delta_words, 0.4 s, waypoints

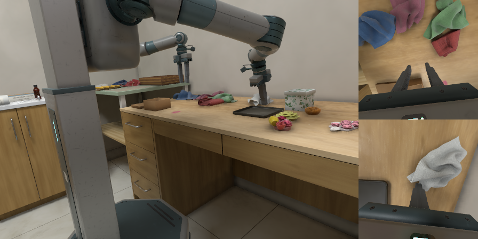R 441 218 1140, 22 96 18, 75 -28 60, 0. L 26 81 1394, 0 100 0, 63 0 -78, 49. Base. Camera 962, -2 23 97, 100 9 0

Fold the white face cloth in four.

R right 1 up 29 tipnear 5 tipleft 7 open 38 L right 0 B500500500
